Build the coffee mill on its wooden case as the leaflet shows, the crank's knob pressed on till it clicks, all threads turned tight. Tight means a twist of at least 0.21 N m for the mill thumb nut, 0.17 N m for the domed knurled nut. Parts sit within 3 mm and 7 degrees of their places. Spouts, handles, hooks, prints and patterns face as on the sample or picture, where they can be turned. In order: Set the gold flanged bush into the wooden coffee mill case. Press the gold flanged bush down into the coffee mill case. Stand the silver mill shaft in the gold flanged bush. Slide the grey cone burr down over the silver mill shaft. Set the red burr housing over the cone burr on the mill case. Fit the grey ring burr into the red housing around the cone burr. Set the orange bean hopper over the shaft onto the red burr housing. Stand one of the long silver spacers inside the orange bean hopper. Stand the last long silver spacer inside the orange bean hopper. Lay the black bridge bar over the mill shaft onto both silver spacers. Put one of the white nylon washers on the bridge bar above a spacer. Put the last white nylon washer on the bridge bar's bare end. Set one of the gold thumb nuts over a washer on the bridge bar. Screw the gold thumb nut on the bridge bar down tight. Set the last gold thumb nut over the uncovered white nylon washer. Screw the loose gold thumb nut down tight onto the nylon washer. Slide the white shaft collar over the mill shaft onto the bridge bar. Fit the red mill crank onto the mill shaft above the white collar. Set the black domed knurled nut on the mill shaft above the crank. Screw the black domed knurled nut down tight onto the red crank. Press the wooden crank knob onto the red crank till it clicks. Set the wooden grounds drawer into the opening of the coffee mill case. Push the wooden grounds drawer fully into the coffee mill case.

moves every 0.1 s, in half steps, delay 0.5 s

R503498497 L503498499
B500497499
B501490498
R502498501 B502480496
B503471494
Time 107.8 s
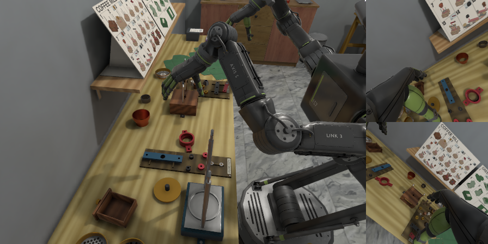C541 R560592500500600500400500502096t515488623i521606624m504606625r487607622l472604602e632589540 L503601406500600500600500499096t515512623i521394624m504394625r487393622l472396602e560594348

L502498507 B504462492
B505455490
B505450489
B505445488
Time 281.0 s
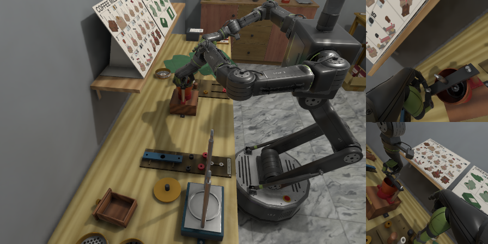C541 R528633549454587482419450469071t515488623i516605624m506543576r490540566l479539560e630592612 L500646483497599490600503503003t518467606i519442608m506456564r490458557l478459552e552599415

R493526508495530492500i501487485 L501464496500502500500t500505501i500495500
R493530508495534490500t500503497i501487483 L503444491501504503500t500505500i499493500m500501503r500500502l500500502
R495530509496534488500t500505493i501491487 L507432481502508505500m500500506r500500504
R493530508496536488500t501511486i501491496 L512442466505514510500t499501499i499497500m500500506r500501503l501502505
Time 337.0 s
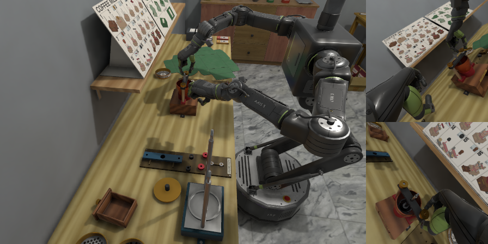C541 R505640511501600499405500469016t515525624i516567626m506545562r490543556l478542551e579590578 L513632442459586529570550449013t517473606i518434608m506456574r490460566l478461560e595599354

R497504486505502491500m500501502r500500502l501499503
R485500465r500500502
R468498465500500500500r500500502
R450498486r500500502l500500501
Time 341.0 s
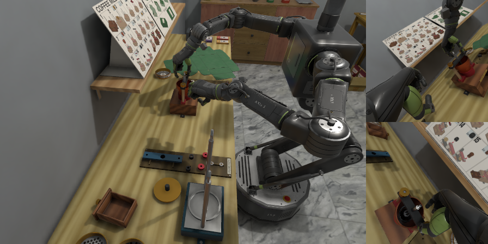C541 R498641505505600502405505470028t518515625i515573626m507544574r490540566l479539559e573591568 L513632441459586529570550450013t517473606i518434608m506456574r490460566l478461560e595600354

R540500466t501489502
R506500455t505493501
R472500466t504498500
R449500488t503501500
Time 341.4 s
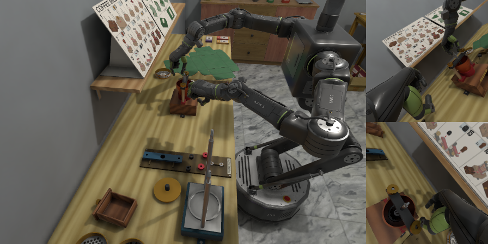C541 R496641512504600502405505470012t515532622i515573626m507544574r490540566l479539559e575591572 L513632442459587529570550449013t517473606i518434608m506456574r490460566l478461560e595600354

R454500515t501505500
R472500541t497506499
R503498550t494505499
R536498545t493500500
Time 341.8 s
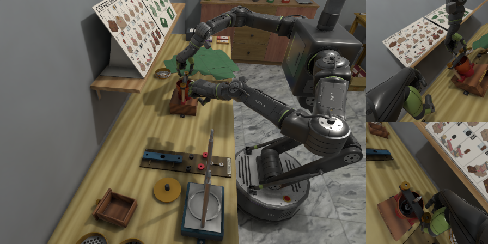C541 R504641507505600502405505470024t512519625i515573626m507544574r490540566l479539559e576590573 L514632442459586529570550449013t517473606i518434608m506456574r490460566l478461560e595599354

R556500523t494494501e526492546
R563500498t497488502e517492530
R549500484t501488502e511498517
R524498487t503493501e504498506
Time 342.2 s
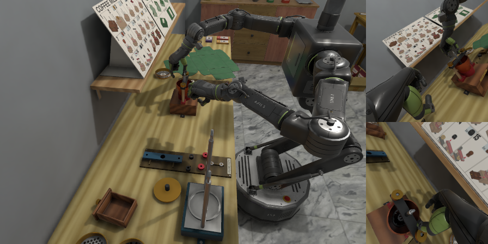C541 R494641507505600502405505470020t521523625i515573626m507544574r490540566l479539559e573592567 L513633441459587529570550450013t517473606i518434608m506456574r490460566l478461560e595599354

Rt503499500
Rt503502500
hold
R503498503
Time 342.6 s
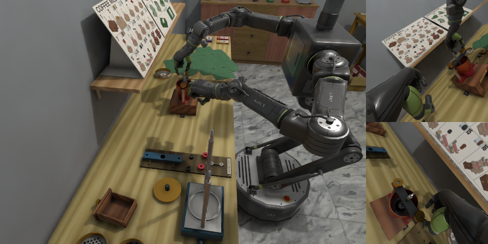C541 R503641513505600502405505470019t510525624i515573626m507544574r490540566l479539559e577591576 L513632443459587529570550449013t517473606i518434608m506456574r490460566l478461560e595599354

R501498503
R493498489498498499500
R483500466
R468500467
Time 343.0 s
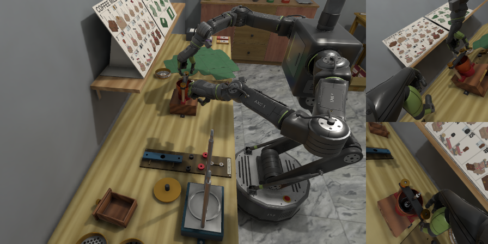C541 R505641511505600502405505470023t514520625i515573626m507544574r490540566l479539559e578590576 L513632442459587529570550449013t517473606i518434608m506456574r490460566l478461560e595599354

R450498486
R452498514t498503499
R468498539t496505499
R500498551t494503499
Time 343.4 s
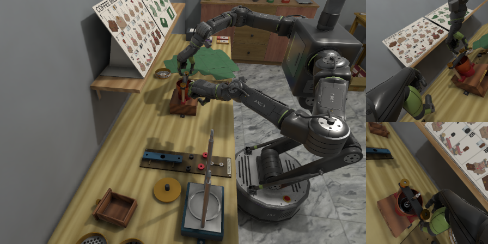C541 R504641510505600501405505469022t515521625i515573626m507544574r490540566l479539559e577590575 L513632442459586529570550449013t517473606i518434608m506456574r490460566l478461560e595599354

R535500545t493500500
R556498523t494496501e526492546
R562498495t498492501e517490530
R548496473t501493501e505490508
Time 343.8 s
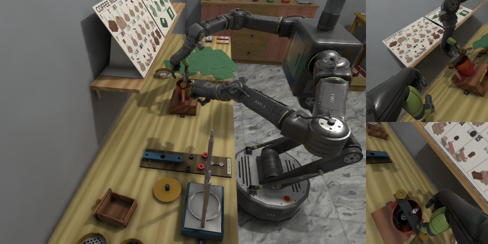C541 R496641505506600501405506469023t520520625i515573626m507544574r490540566l479539559e572592567 L513632441459586529570550450013t517473606i518434608m506456574r490460566l478461560e595599354

R528498464t503496501e495498492
R497500473t503499500e487502478
R462498492
R447500493
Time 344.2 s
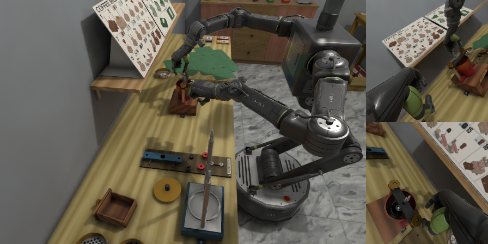C541 R499642514505600501405505469016t511527623i515573626m507544574r490540566l479539559e577591575 L513632442459587529570550449013t517473606i518434608m506456574r490460566l478461560e595599354

R446498478500500500500t500504500
R477500476t497510500
R526498486t496508499
R557496508t499502500
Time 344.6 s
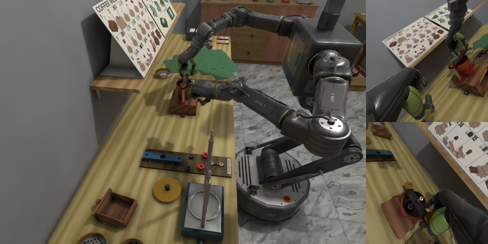C541 R505641507505600501405505469023t514520625i515573626m507544574r490540566l479539559e576590574 L513632442459586529570550449013t517473606i518434608m506456574r490460566l478461560e595599354

R559494530
R524496532t501498500
R474498518e493500489
R446502495t500499500e477496458
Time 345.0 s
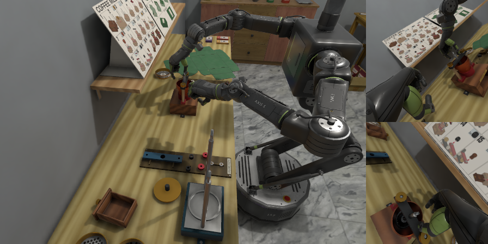C541 R496642503506600501405506469023t516520625i515573626m507544574r490540566l479539559e572591565 L513632442459587529570550450013t517473606i518434608m506456574r490460566l478461560e595599354

R445500471e472502443
R476498474t496510499e483500464
R526498486t496508499e504496508
R559496509t499502500
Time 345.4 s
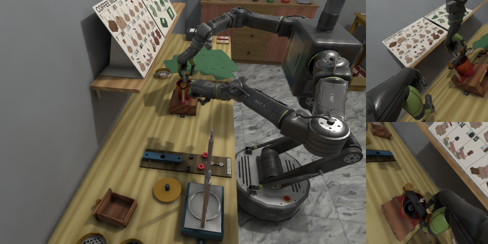C541 R505641507505600501405505469021t515522625i515573626m507544574r490540566l479539559e576591574 L514632442459586529570550449013t517473606i518434608m506456574r490460566l478461560e595599354

R559492530
R524498532
R473500516t501499500
R445500493
